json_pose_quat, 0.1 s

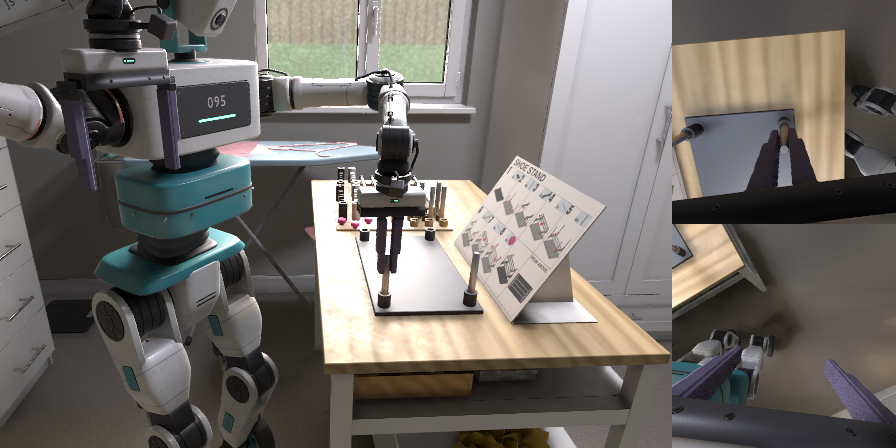R 261 -280 365, 0 0 -100, 0 -100 0, 128. L 482 123 108, 0 0 -100, -76 -65 0, 14. Base. Camera 874 -697 553, -50 79 -36, 84 54 2
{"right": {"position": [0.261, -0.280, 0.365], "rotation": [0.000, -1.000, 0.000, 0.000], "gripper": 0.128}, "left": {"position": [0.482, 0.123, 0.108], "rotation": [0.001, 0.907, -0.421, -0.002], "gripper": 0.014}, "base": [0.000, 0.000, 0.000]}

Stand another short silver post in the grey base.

{"right": {"position": [0.260, -0.280, 0.365]}, "left": {"rotation": [0.000, 0.907, -0.421, -0.001], "gripper": 0.036}}
